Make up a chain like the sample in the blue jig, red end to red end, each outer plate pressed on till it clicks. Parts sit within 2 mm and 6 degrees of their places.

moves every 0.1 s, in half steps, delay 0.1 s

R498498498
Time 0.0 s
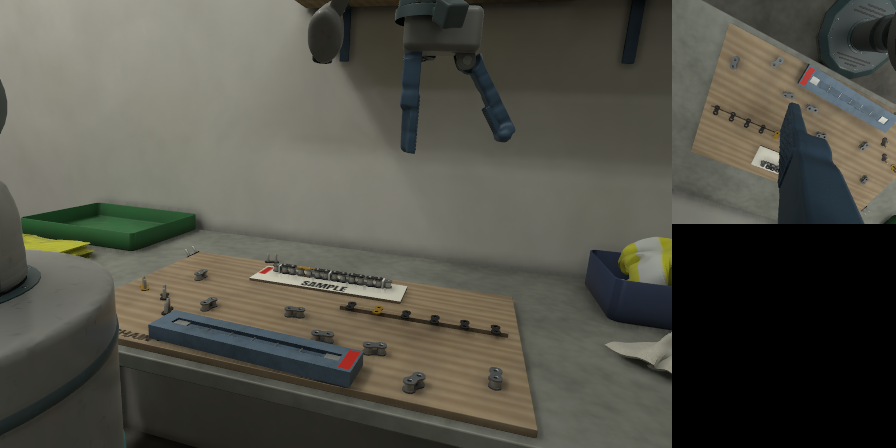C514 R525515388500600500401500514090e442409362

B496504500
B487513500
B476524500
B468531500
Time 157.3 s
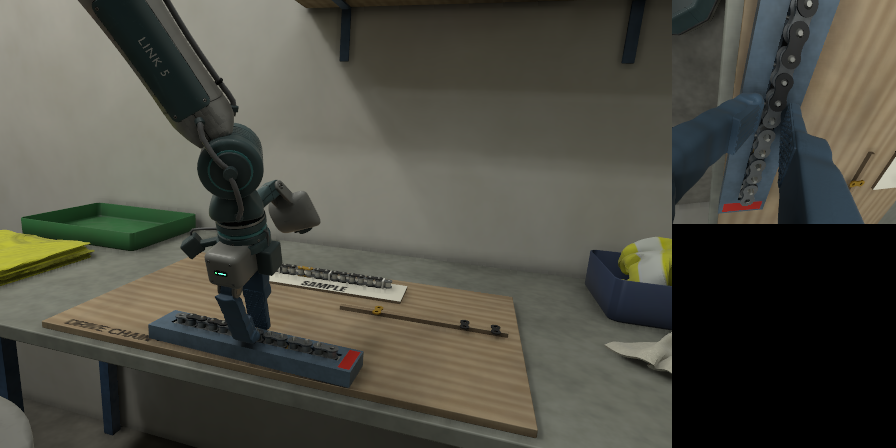C514 R476581404509596526534472590021e416447354

R491478491487508475500
R489486492485508472500
R488492490486508474500
R489500492490506478500
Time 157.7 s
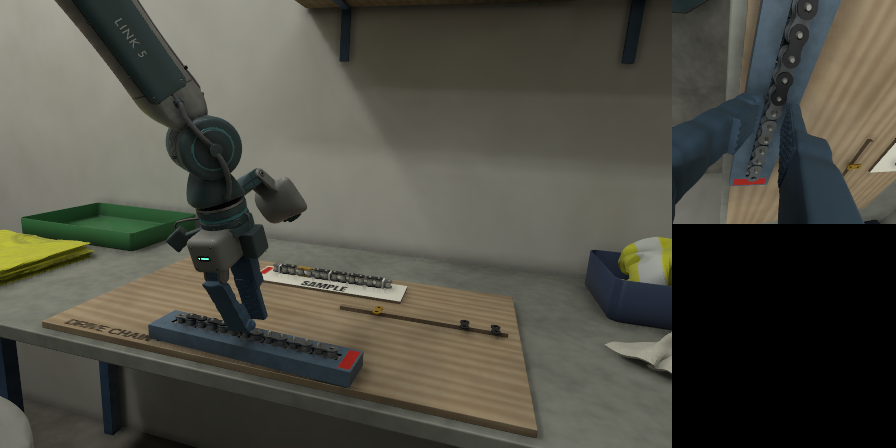C514 R474577403524595518533474591021e408445352

R490506494494504485500
R494510497
R498512497499502498500
R499510498
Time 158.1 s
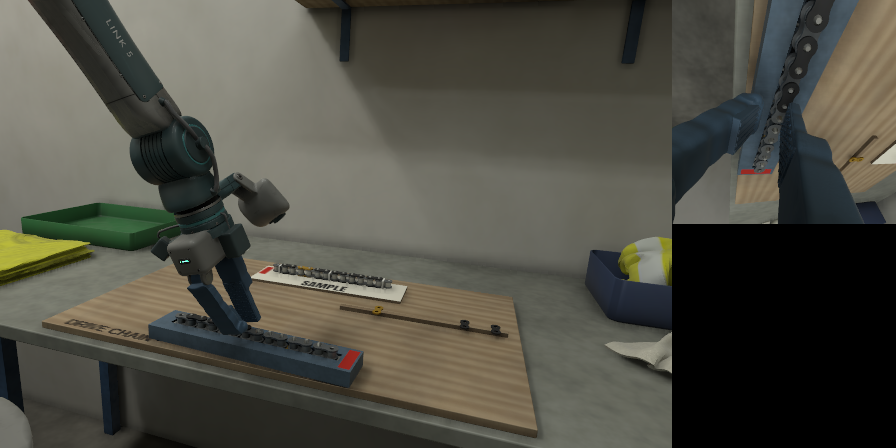C514 R473579402534593513533475591021e406445352

R499508498
R499512498
R499514498
R498516497
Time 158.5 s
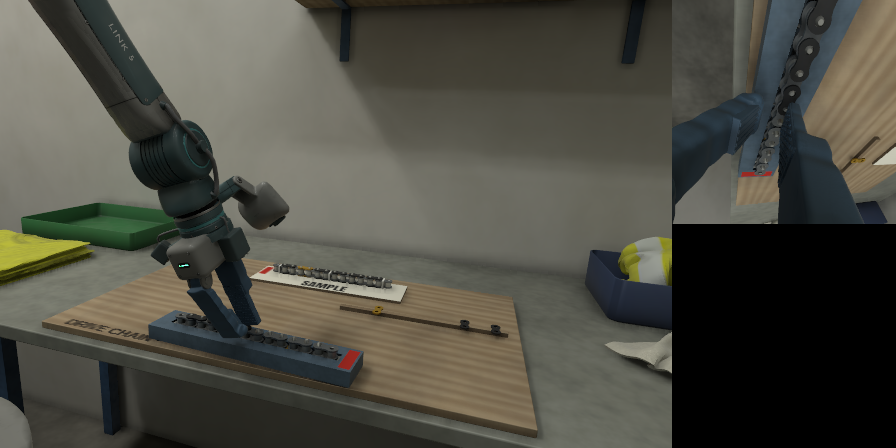C514 R473580402534593513534475591021e407445353

hold
hold
R499502498
R503488501
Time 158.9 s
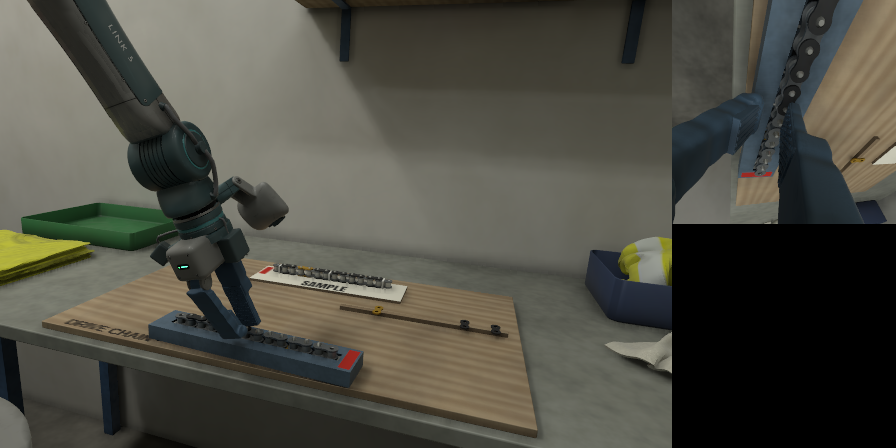C514 R473580402535593514533474591021e407445353

R519470505499510503500
R537452508502520503504
R557454511502528503500
R571464514502534506500
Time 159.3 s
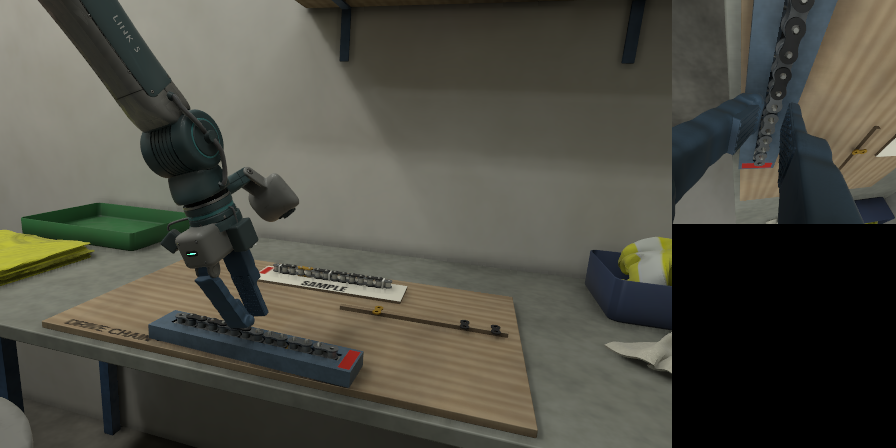C514 R476575404534593511540475588021e406445352

R576476517502538506500
R578482517504538505500
R575486516506538503500
R576488517506538502500
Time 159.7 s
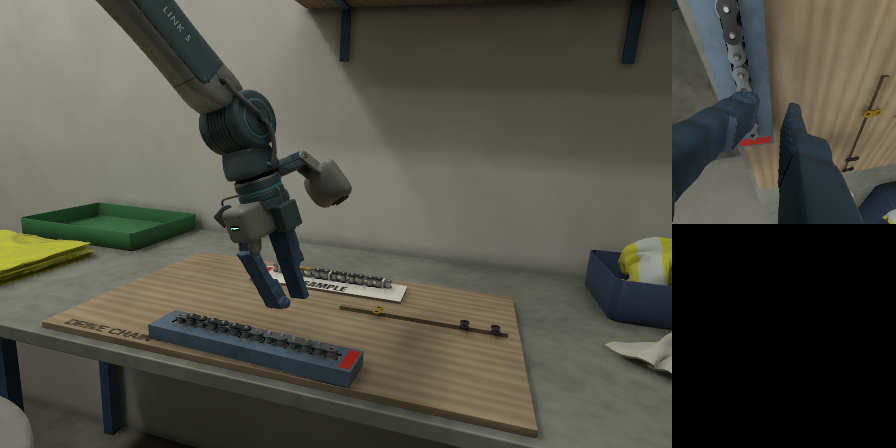C514 R491570407531595504561476575025e414447357

R576490516506538502500
R577492518506536502500
R576494516505536503500
R576496518505536503500
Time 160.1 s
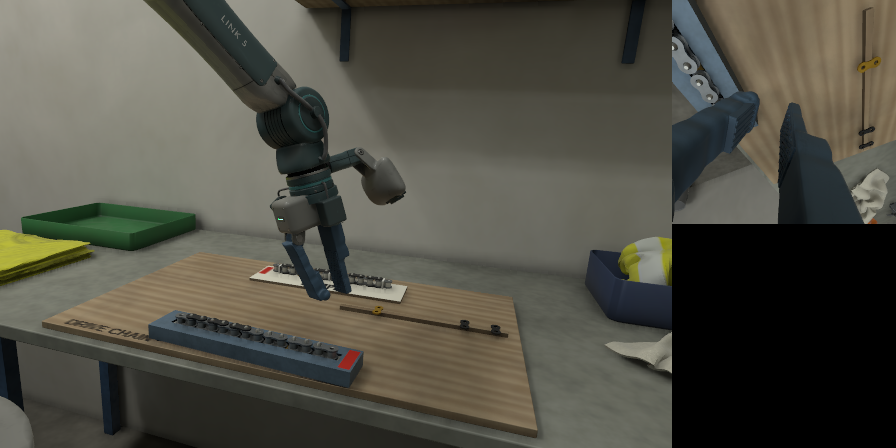C514 R507568411529596500580476555025e425452364

R575500517506538500500
R575502516506538500500
R574502516506538500500
R576504517508536500500
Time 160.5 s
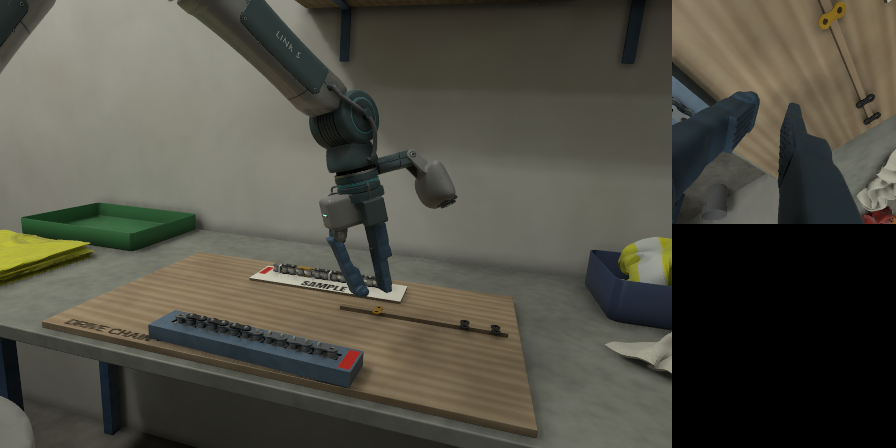C514 R523569414526596496592476531025e437459370

R576506518508536499500
R577508517508538499500
R576512518506538498500
R575518517506538498500
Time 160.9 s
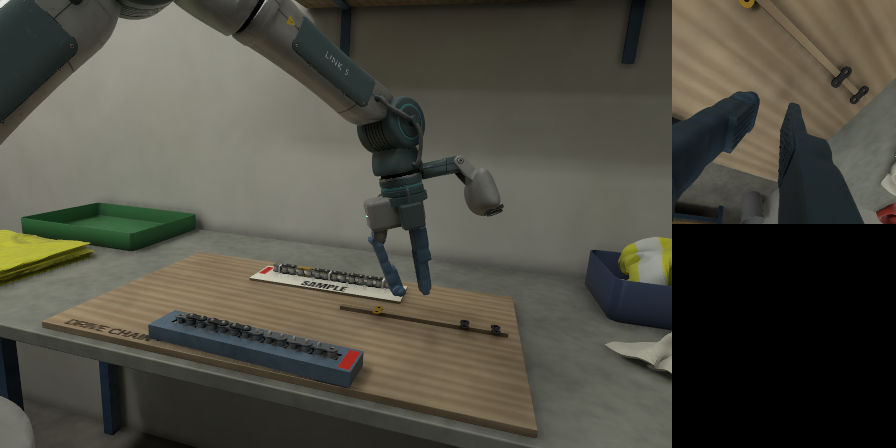C514 R539571418524597495597476505025e449469375

R575526516508536497500
R570532515507534496500
R555538512506526498500
R537540509504518499500
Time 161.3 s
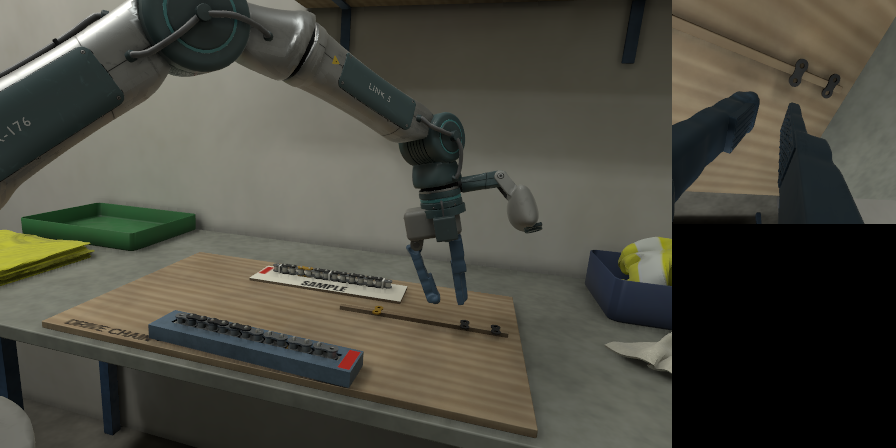C514 R554576421523597493595476479025e461484380

R519534504503510497500
R506524500
hold
R497502497
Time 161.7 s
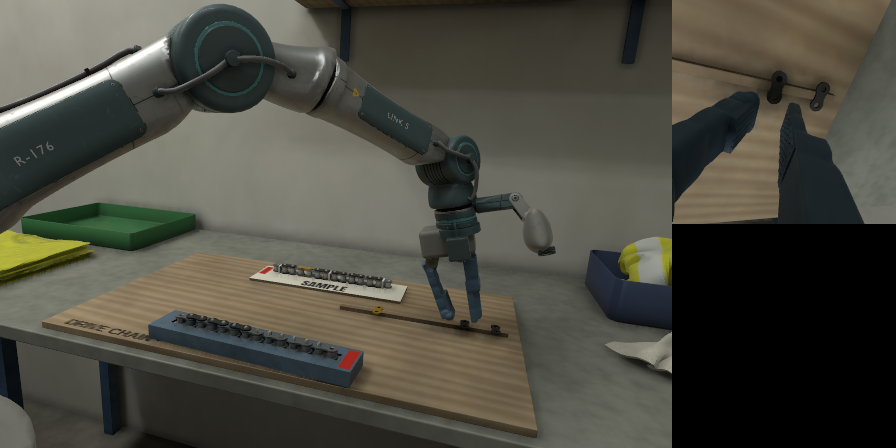C514 R560584423523597492592476470025e465491382

hold
hold
hold
R501504497500498500494
R503512497
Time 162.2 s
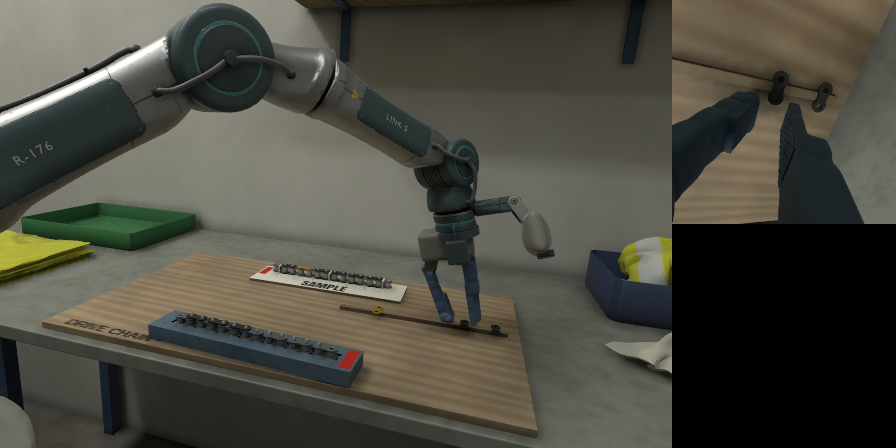C514 R559584423523597493592476470025e465491382

R500518496500498500500
R498518496
R497516499
R499512498
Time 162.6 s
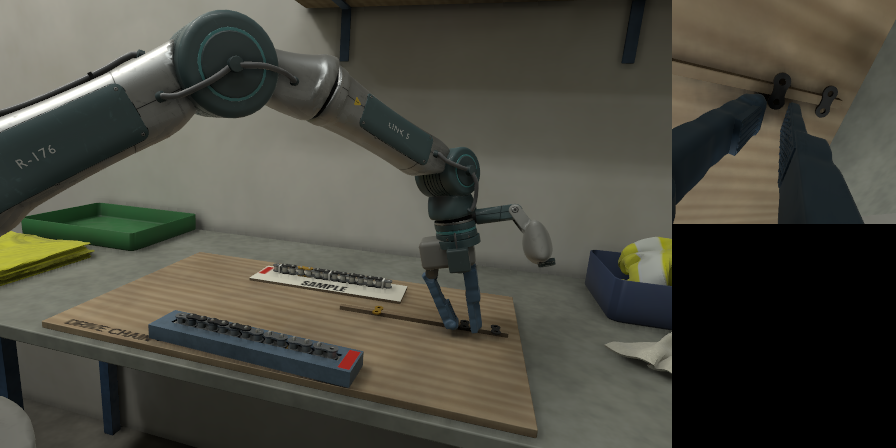C514 R560588422523597493593476471019e466493382

R497508499
R499508498
hold
hold
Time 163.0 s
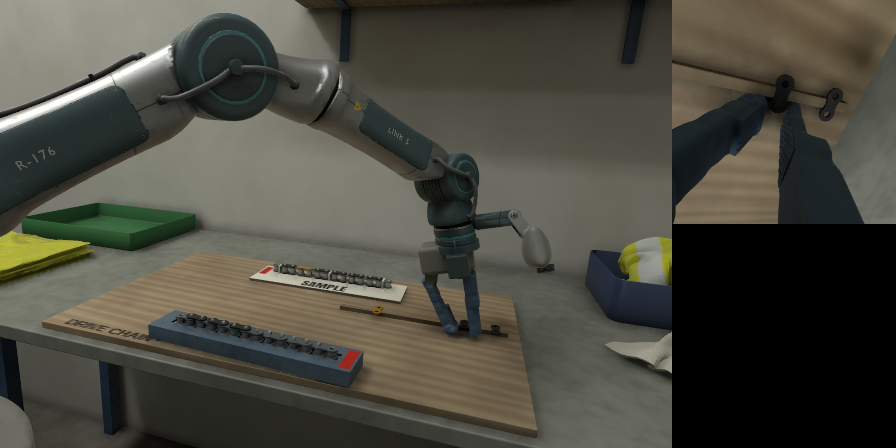C514 R560590422523597493593476471018e467494382

hold
R498500501500500500491
R498500501500500500491
R498500501500500500491
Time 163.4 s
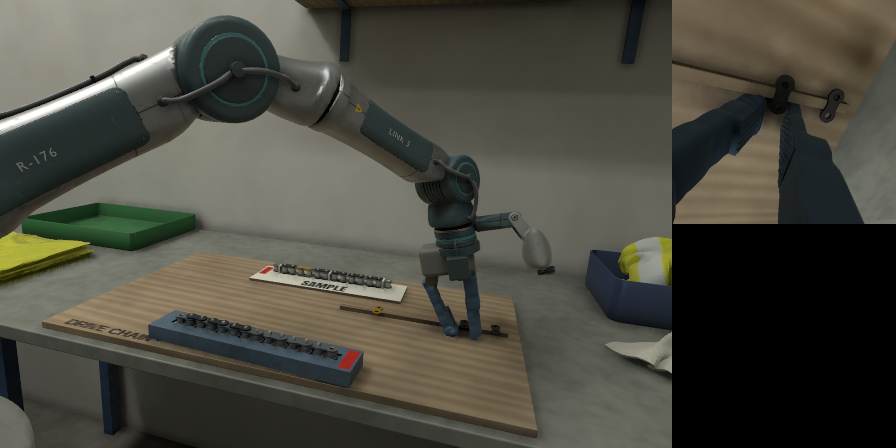C514 R560590422523597493593476472018e467494382

R498500501500502500497
R498500501500502500497
R498500501500500500496
hold
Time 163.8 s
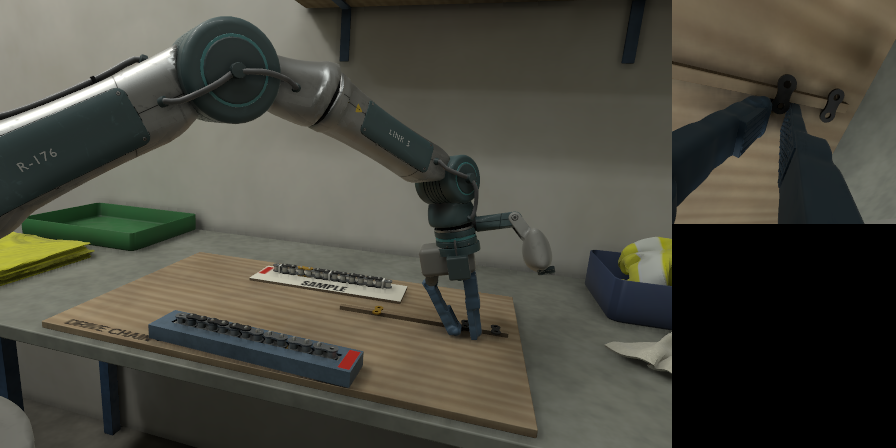C514 R560590422523597493593476471014e467494382

hold
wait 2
R498486501
R496472500
R485448495500494500500
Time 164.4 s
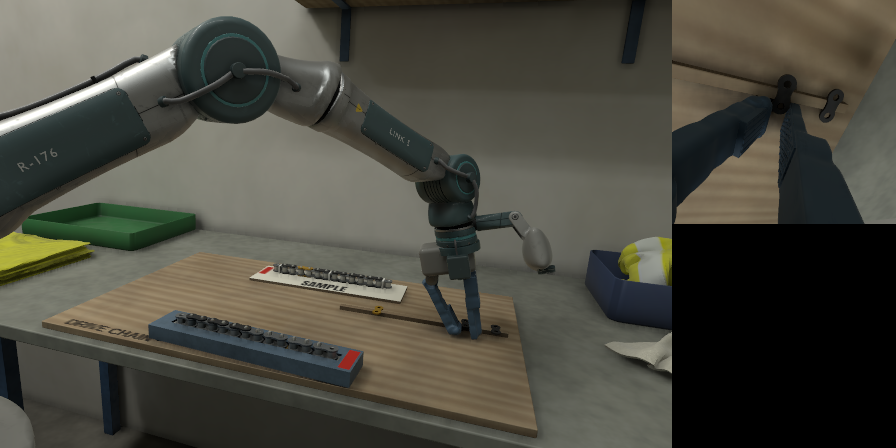C514 R560589422523597493593476472014e467494382

R470434491500486500500
R453432484502474499500
R437444480500466500500
R430458477500462500500
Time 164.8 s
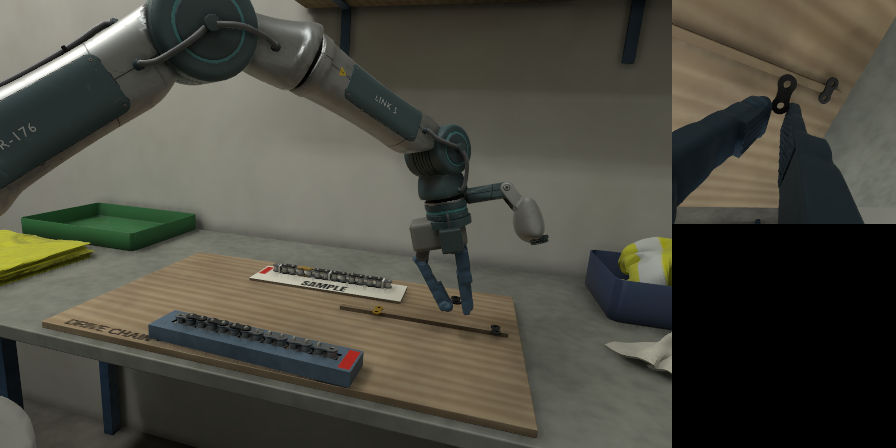C514 R552577420524597497596475487014e458479377

R429468480500462500500
R432476479500462502500
R432478479498462502500
R431482478500462502500
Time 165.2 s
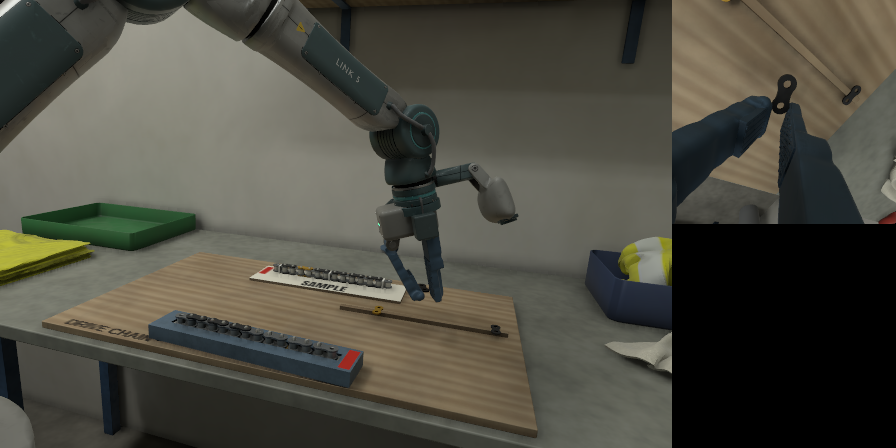C514 R540572416525597502596475510014e450469373

R431486479500462500500
R430488478500462500500
R430490480500462502500
R429492479500462502500
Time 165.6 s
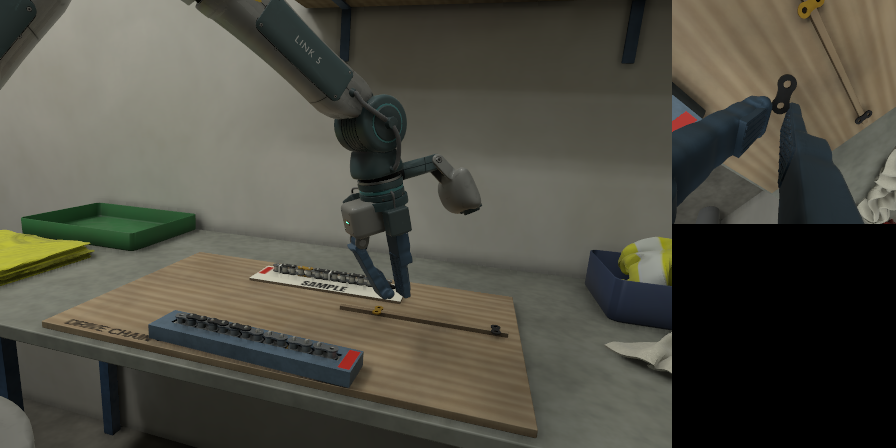C514 R526570413524597508590475535014e440460366

R431494478499462502500
R431496479499460502500
R430498480501460503500
R431502479502462501500
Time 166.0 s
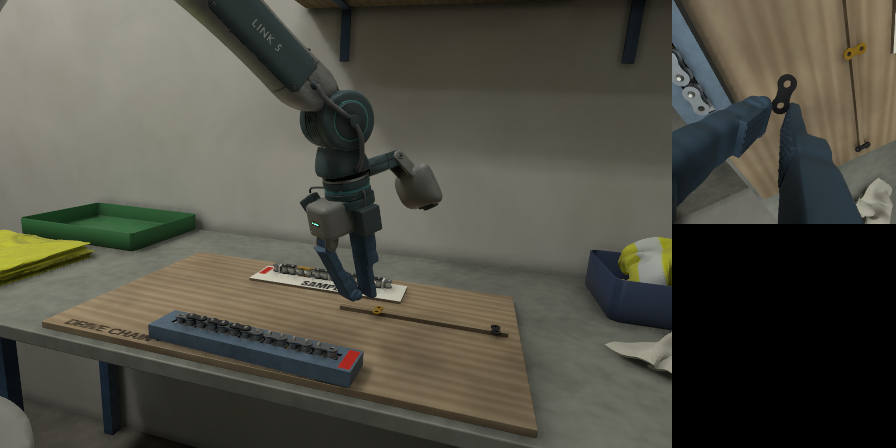C514 R513569409520597514577476559014e431454361

R430502479500462500500
R430504479499462502500
R431508479499462502500
R431514479500462503500
